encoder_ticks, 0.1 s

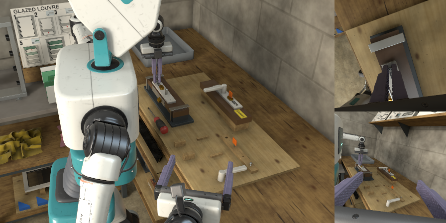R joints -23 34 66 125 -41 93 -48, 266 -304 311, 42 90 -7, 91 -42 5, 128. L joints 99 103 -97 115 89 -92 -78, 300 505 100, 0 0 -100, 100 1 0, 8. Torso joints 355. Base. Camera 48 -974 933, 16 81 -56, 98 -19 0
1791,2434,2804,3471,1579,3106,1497,128,3171,3218,940,3354,3057,1006,1166,8,355,0,0,2048

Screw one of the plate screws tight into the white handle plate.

1791,2433,2804,3471,1579,3106,1497,128,3171,3218,942,3354,3058,1004,1160,23,356,0,0,2048
